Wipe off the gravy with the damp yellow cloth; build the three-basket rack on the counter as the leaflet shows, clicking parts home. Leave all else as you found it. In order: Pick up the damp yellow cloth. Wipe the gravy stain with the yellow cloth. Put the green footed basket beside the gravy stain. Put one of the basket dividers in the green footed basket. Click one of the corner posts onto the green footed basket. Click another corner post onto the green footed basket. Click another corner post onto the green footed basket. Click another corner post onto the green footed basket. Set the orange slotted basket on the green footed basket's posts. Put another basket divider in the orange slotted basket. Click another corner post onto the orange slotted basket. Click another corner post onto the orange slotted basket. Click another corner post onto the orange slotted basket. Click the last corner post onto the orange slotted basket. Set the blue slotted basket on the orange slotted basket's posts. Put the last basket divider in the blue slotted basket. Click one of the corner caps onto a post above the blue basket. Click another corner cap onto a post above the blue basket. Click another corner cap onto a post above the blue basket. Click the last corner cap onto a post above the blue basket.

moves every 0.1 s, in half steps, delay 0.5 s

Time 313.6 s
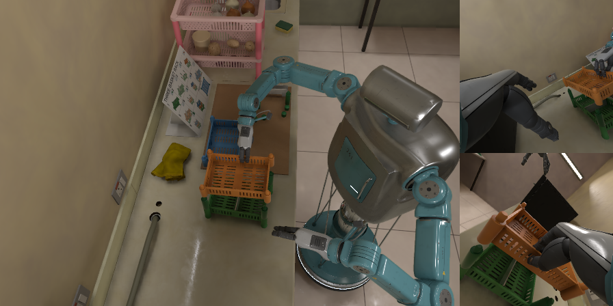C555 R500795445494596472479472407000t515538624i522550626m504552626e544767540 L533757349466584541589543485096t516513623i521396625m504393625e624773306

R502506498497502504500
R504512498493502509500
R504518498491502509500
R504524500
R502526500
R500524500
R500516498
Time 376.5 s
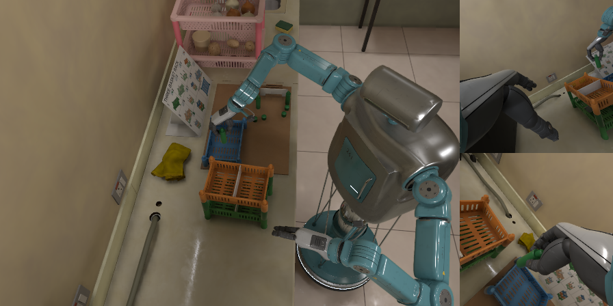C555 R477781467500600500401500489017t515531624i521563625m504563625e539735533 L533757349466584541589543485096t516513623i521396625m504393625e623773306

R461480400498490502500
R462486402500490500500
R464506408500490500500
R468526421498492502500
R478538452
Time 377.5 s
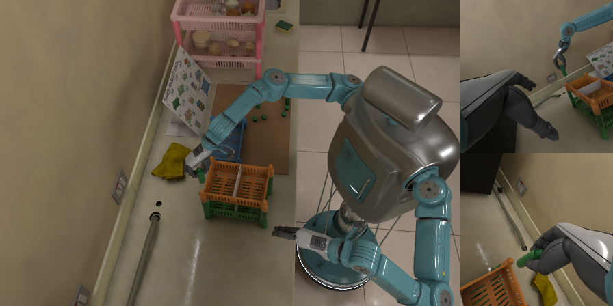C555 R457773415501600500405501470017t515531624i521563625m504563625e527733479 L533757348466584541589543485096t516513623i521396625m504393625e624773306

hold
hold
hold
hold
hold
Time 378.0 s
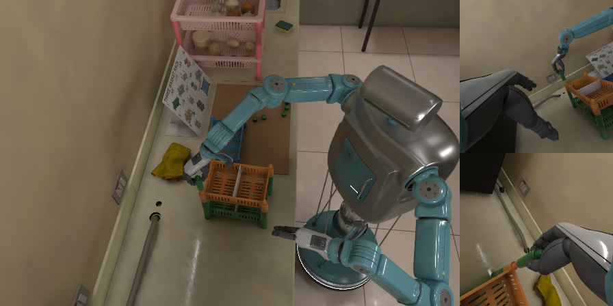C555 R456778413500600500405500469017t516531624i521563625m504562625e526735476 L533757349466584541589543485096t516513623i521396625m504393625e624773306

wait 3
R500510500498500500500
R502520502496500500500t503524492i499484494m501492497
R500524502496500500500t503525491i499483494
R498524502i499483493
R500526500
R502528500
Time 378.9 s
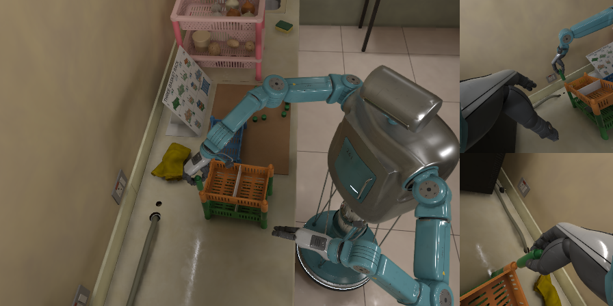C555 R456778413500600500405500469017t516531624i521563625m504562625e526735476 L533757349466584541589543485096t516513623i521396625m504393625e624773306

R502530500
R500532500
R502530502
R502538504
R500538502
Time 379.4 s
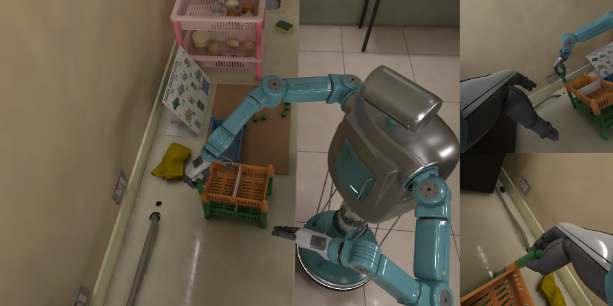C555 R456785413500600498405499469017t516531624i521562625m504562625e525738479 L533757349466584541589543485096t516513623i521396625m504393625e624773306

R500536502t502525490i499483494
hold
hold
R500518500t502520493i500486496m500493498
R500502500t501508498i500495499m500497499
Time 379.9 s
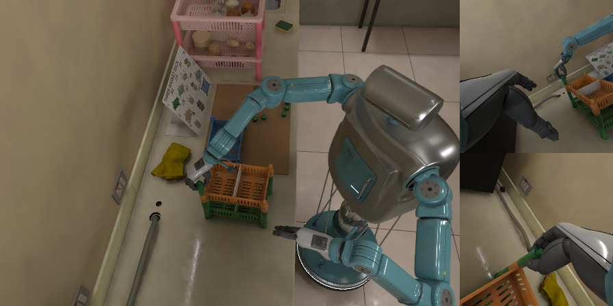C555 R456788413498600497405497469016t516531624i521563625m504562624e525740480 L533757349466584541589543485096t516513623i521396625m504393625e624773306

R500502500t500499500i499500500m501500500
R500502500t500499500i499501500m500501500
R502502500t500499500i500502500m500502500
Rt500499500i500502500m500502500
Rt500495500i500505500m500506500
Rt500493500i500507500m500508500
Ri500505500
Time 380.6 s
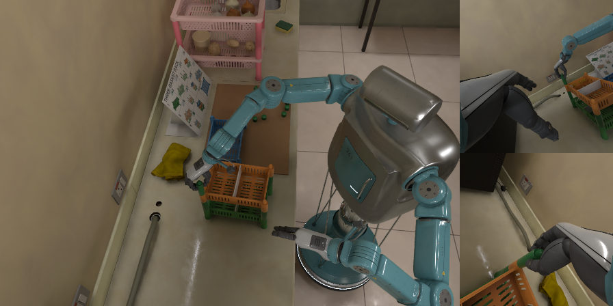C555 R456788413499600498405499469018t516530624i521564625m504563625e525740480 L533757348466584541589543485096t516513623i521396625m504393625e623773306

Rm500503500
hold
hold
hold
hold
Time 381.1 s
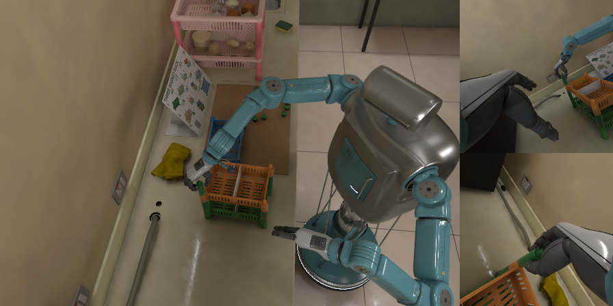C555 R457788413500600498405499469030t515525624i521570625m504569625e525740480 L533757349466584541589543485096t516513623i521396625m504393625e623773306

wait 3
R500480500
R500456502
R506432515e506464513
R514426535e507454537
R526450567
R538488592
R541510604
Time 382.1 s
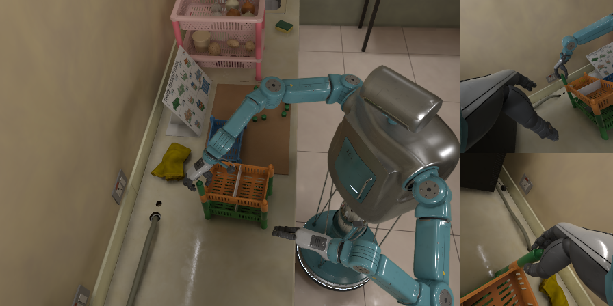C555 R457787413500600498405499469035t515522624i521572625m504572625e525739480 L533757349466584541589543485096t516513623i521396625m504393625e624773306

R543518606
R543522604e528506613
R543526602502500498500
R543528602
R541528604
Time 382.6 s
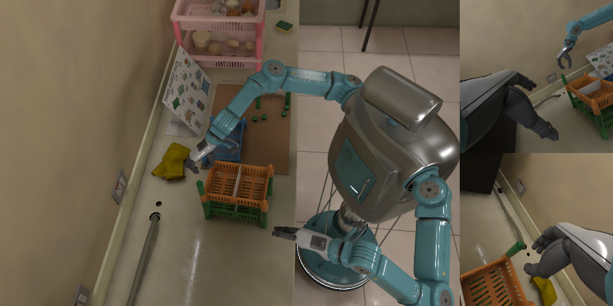C555 R462773426499600498405498469035t515522624i521572625m504572625e526731495 L533757348466584541589543485096t516513623i521396625m504393625e624773306

R541528602
R541528602
R542528600
R540530600
R540530600502500500500
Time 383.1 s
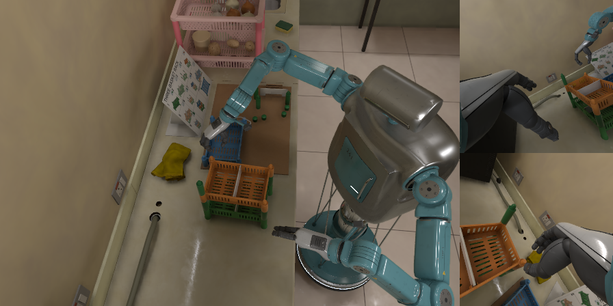C555 R473779453499600498405499469035t515522624i521572625m504572625e534734525 L533757349466584541589543485096t516513623i521396625m504393625e624773306

R540530600
R540530600
R540532600
R540534600502500498500
R540534600e588542527
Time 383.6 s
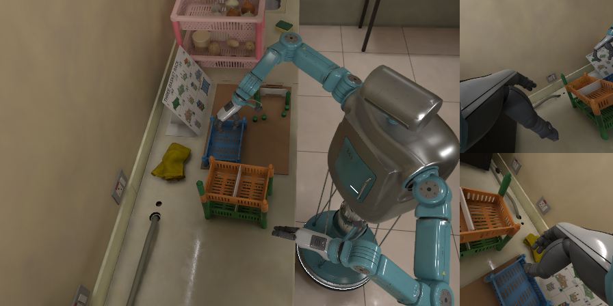C555 R484787480499600498405499469035t515522624i521572625m504572625e550744548 L533757349466584541589543485096t516513623i521396625m504393625e624773306

R540534600e585544520
R540536598e584540514
R540536598e582532508
R538538598e575528503
R538540598e564524498
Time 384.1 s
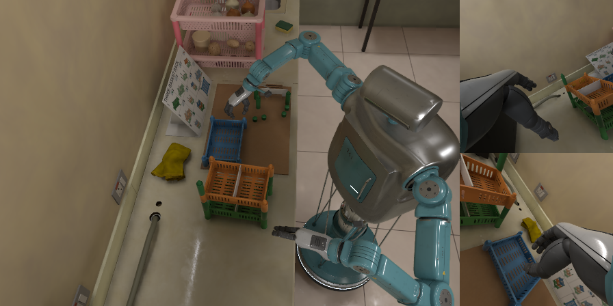C555 R495795507499600499405499469035t515522624i521572625m504572625e573754562 L533757349466584541589543485096t516513623i521396625m504393625e624773306

R538542596e558524495
R538546596
R538550594502500500500
R537554586
R532556577
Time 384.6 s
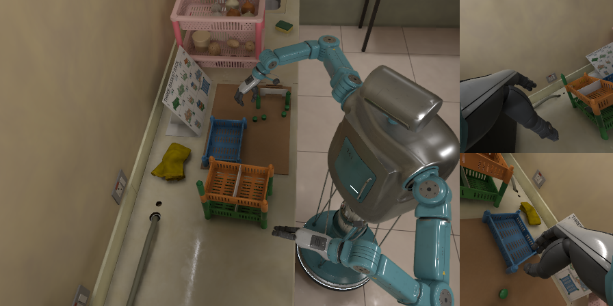C555 R505805533500600499405499469035t515522624i521572625m504572625e596764565 L533757349466584541589543485096t516513623i521396625m504393625e624773306

R521550554e515522492
R512540531
R506522513
hold
R500500500
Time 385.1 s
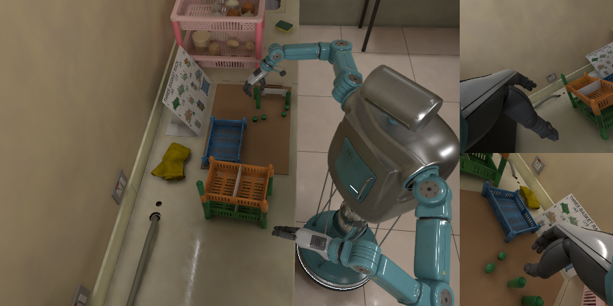C555 R515817558500600499405500469035t515522624i521572625m504572625e609769563 L533757349466584541589543485096t516513623i521396625m504393625e624773306

hold
hold
hold
hold
hold
hold
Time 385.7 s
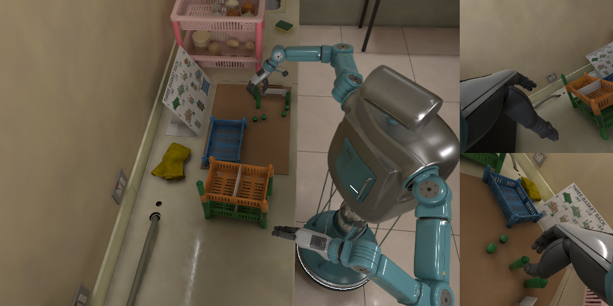C555 R519826566500600500405500469035t515522624i521572625m504572625e610772562 L533757349466584541589543485096t516513623i521396625m504393625e624773306

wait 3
R498520500
R498538500
R498546500
R500546500t500501500i500497500m500498500
R500540500t500504500i500495500m500496500
R500530500
R500516500i500495500m500496500
Rt500502500i500495500m500496500
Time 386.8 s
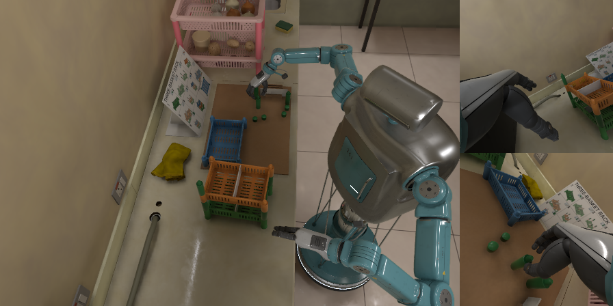C555 R518831566500600500405500469035t515522624i521572625m504572625e610773562 L533757349466584541589543485096t516513623i521396625m504393625e624773306

Rt500502500i500495500m500496500
Rt500503501i500495500m500496501
Ri500495500m500496501
Rt500498500i501500500m500495500
Rm500494500
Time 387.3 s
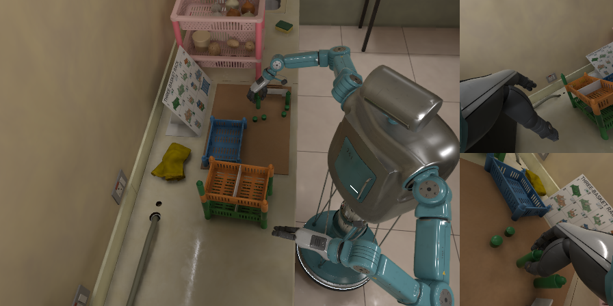C555 R518839566500600500405500469026t516526624i521566625m504568625e608775562 L533757349466584541589543485096t516513623i521396625m504393625e624773306

Ri500501499m500494499
Rt500507499i499496499m500500499
Rt500513498i499493499m500500499
Rt500513498i500493499
Rt500511497i500492497m500496498
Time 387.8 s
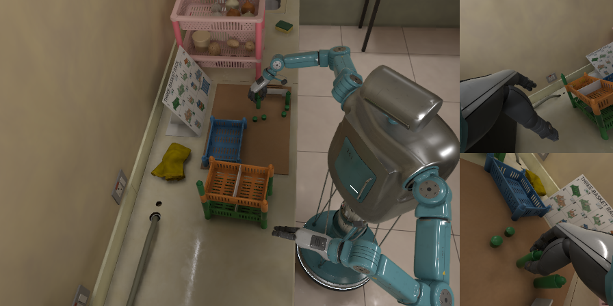C555 R518838566500600500405500469021t515525625i521562626m504561626e609775562 L533757349466584541589543485096t516513623i521396625m504393625e624773306

Rt501511497i500491497m500495498
Rt501514497i499490497m500494498
Rm501495498
Rt501514496
hold
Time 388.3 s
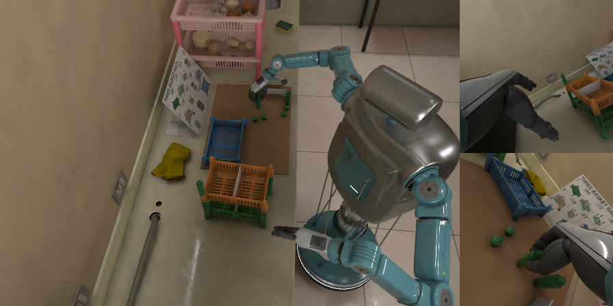C555 R518839566500600500405500469018t515528624i521561626m504561626e609775562 L533757349466584541589543485096t516513623i521396625m504393625e624773306

R500496500
R498480498
R495460491e502488504
R486442471e502486504
R476432451e493480507
R467432431e479478509
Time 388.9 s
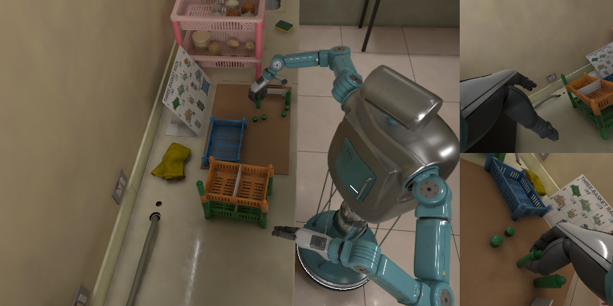C555 R518839566500600500405500469018t515528624i521560626m504560625e609775562 L533757349466584541589543485096t516513623i521396625m504393625e624773306

R462440420
R459448416500502500500t502515496i499490496m500495498
R459454414t502517496i499488496
R457456413t502519494i499487495m500494497
R457456411e438480502
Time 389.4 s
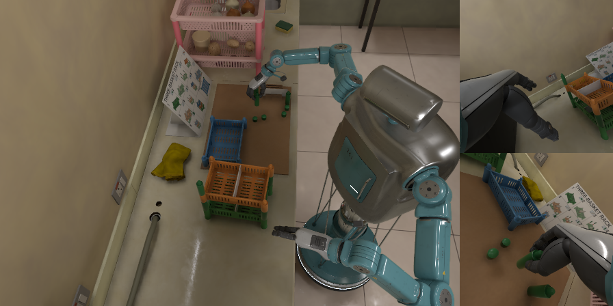C555 R515827560500600500405500469018t515528624i521560626m504560625e608772563 L533757349466584541589543485096t516513623i521396625m504393625e624773306

R457458411t502517495i499488495e429480497
R457460411t502515496i500489496m500495498
R457464411t501513497i500490497m500496499
R457464409
R457464409
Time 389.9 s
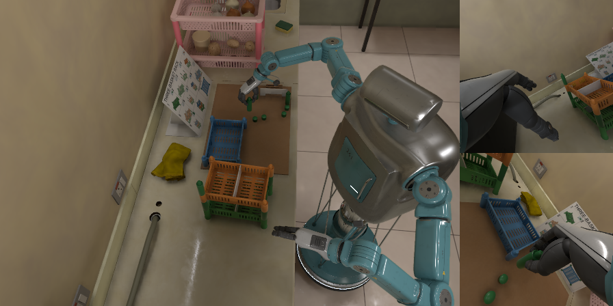C555 R505813538500600500405500470017t515528624i521560626m504560625e597765565 L533757349466584541589543485096t516513623i521396625m504393625e624773306

R457464409
R457464409
R457464409
R455464411
R455466411
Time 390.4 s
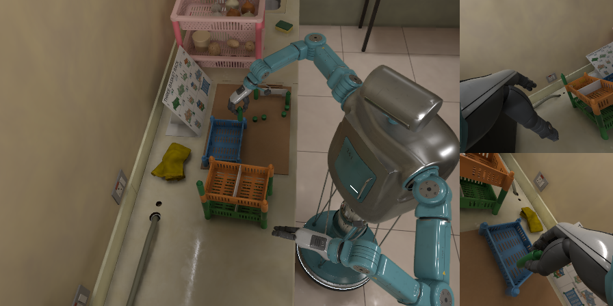C555 R493803514500600500405500470018t515528624i521560625m504560625e576757562 L533757349466584541589543485096t516513623i521396625m504393625e624773306

R457466409e431456434
R457464409e437454427
R457464409e442458422
R457464411
R459464414
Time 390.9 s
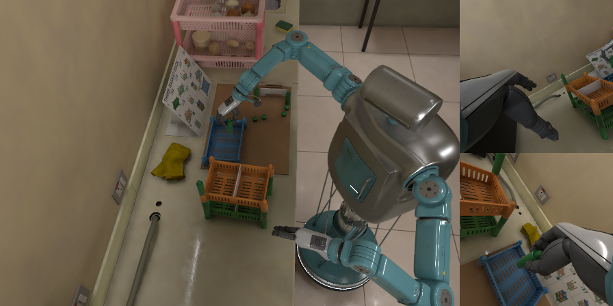C555 R482793490500600500405500470018t515527624i521560626m504560626e554745551 L533757349466584541589543485096t516513623i521396625m504393625e624773306

R462468424
R471478441
R481490462
R492498483
hold
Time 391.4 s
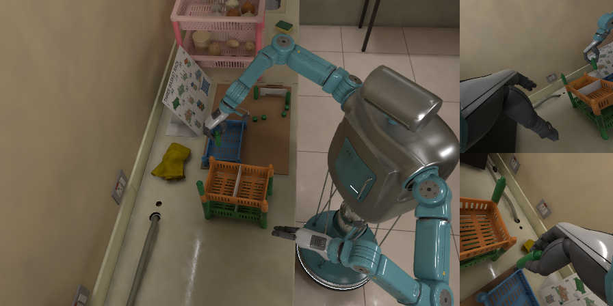C555 R470784466500600500405500470018t515527624i521560626m504560626e538735531 L533757349466584541589543485096t516513623i521396625m504393625e624773306

hold
hold
hold
hold
hold
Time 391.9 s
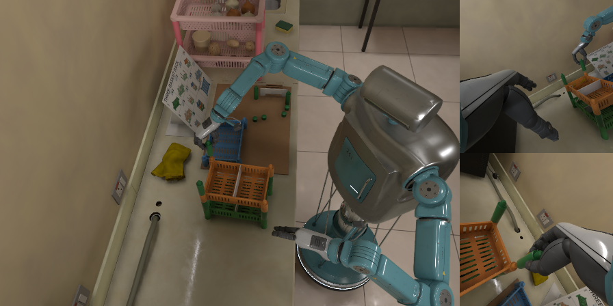C555 R464779452500600500405500470018t515527624i521560626m504560626e531732518 L533757348466584541589543485096t516513623i521396625m504393625e624773306

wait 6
R502504500498500498500
R502510500496500499500t502518495i499487495m501495498
R502518500t502519494i499486494
R500522500
R500526500
R500528500
R502530500
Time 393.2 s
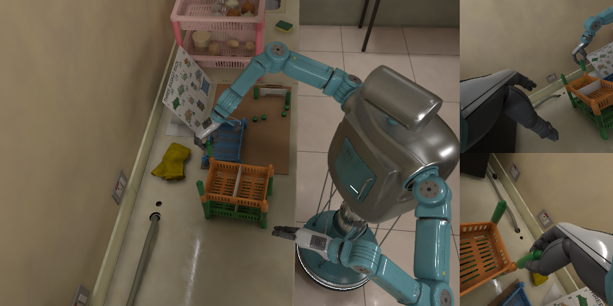C555 R464780452500600499405500470018t515527624i521560626m504560626e531732518 L533757349466584541589543485096t516513623i521396625m504393625e624773306

R502530500e498504498
R502528500
R502532502t503522493i498485494m500494497
R500534502t503524492i498484493m500493497
R500530502501500496500t503527491i499484494m500492497
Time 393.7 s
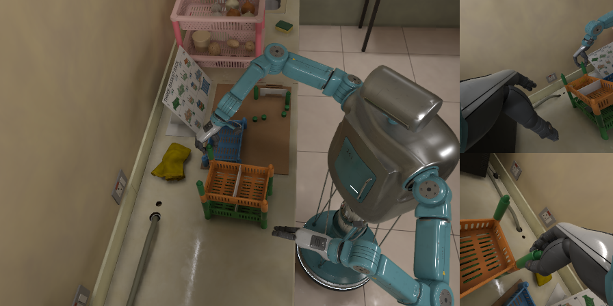C555 R464785452501600498405500470017t515528624i522560625m505560626e531735519 L533757349466584541589543485096t516513623i521396625m504393625e624773306

hold
hold
hold
R500514502t502522493i499487495m500494497
R500502500t501509498i499495498m500497499
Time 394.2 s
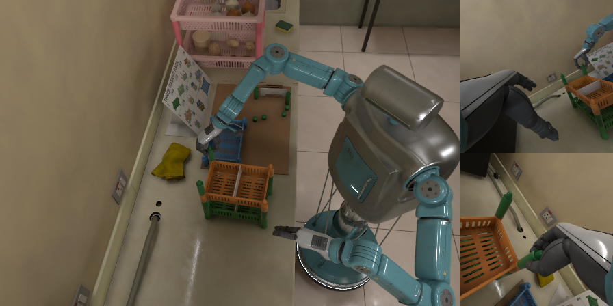C555 R464788451499600497405498470016t515528624i520559625m504559624e531735519 L533757349466584541589543485096t516513623i521396625m504393625e624773306

R500500500t500499500i499500500m501500500
Rt500499500i500501500m500501500
Rt500499500i500501500m500502500
Rt500498500i500502500m500502500
Rt500495500i500506500m500506500
Rt500493500i500511500m500511500
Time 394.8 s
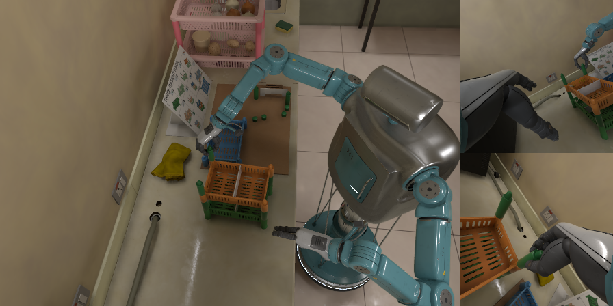C555 R464788452501600498405500470017t515528624i522560625m504560625e531735519 L533757348466584541589543485096t516513623i521396625m504393625e624773306

Rt500496500i500509500m500509500
Rt500499500i500505500m500505500
Rm500501500
hold
hold
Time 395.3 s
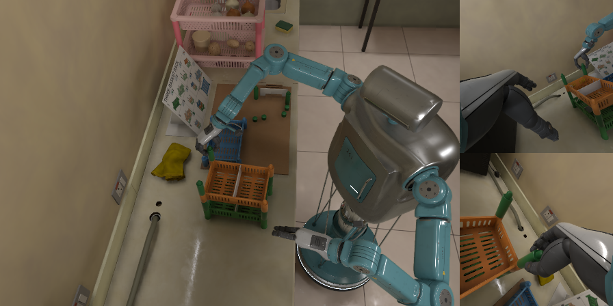C555 R465788452501600498405501470025t515524624i522564625m504564625e531735519 L533757349466584541589543485096t516513623i521396625m504393625e624773306

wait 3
R500478500
R500454502
R507430511
R521422526
R541448551e535478554
R558484576e546502581
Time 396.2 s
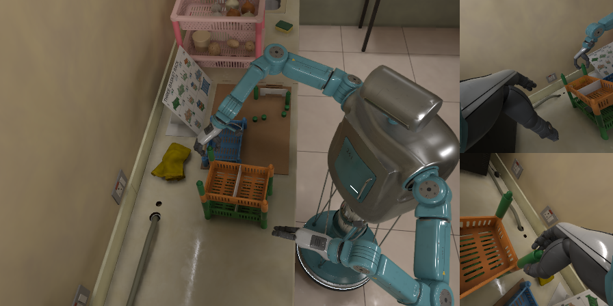C555 R465788452501600498405501470037t515521624i522572625m504573625e531735519 L533757349466584541589543485096t516513623i521396625m504393625e624773306

R567508588e554524592
R567518588e559534589
R569524586e565542585
R569528586e570548578
R567528586502500500500
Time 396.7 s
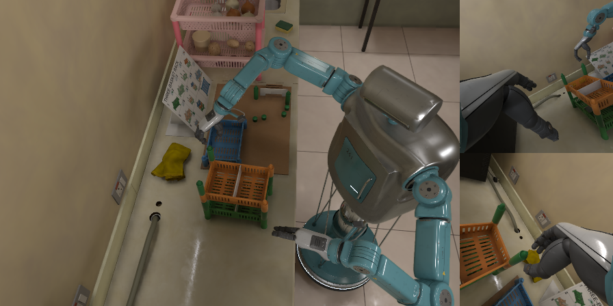C555 R469773457501600498405500470037t515521624i522572625m504573625e535730525 L533757348466584541589543485096t516513623i521396625m504393625e624773306

R567530586
R567532586
R565532585
R565532585e597572536
R567532584e600578524
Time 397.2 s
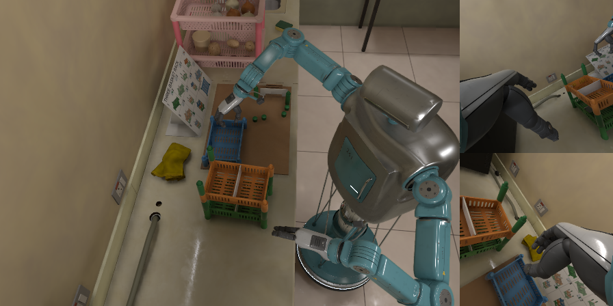C555 R487777480500600498405500470037t515521624i522572625m504573625e552739548 L533757348466584541589543485096t516513623i521396625m504393625e624773306

R567534584e602578512
R565534585
R565536585
R565538585e603554483
R565538583502500500500e596550474
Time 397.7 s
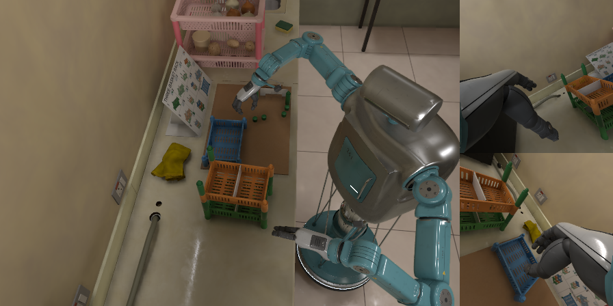C555 R504785503500600498405499470037t515521624i522572625m504573625e576757562 L533757349466584541589543485096t516513623i521396625m504393625e624773306

R565538583e593542468
R565540583e586534465
R562540579e574526465
R548532563e553516473
R534524544e534510482
